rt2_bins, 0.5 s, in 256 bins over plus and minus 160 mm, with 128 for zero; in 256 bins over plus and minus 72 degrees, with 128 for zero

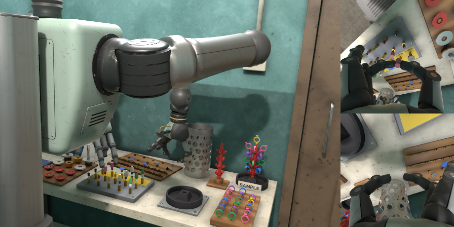R 502 -150 80, 1 5 -100, 31 95 5, 24, tips 0 -22 129, 23 103 129, 0 20 131, -23 102 130. L 358 62 100, 0 -11 -99, 62 78 -8, 7, tips 0 14 128, 23 -78 145, 0 -10 130, -23 -78 145. Base. Camera -531 -540 500, 91 36 -22, 38 -92 5

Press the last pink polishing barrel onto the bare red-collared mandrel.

0 199 199 103 127 129 126 207 128 128 128 128 128 128 128 128 128 128 128 128 96 113 110 127 128 117 255 128 128 128 128 128 128 128 128 128 128 128 128 128 128 128
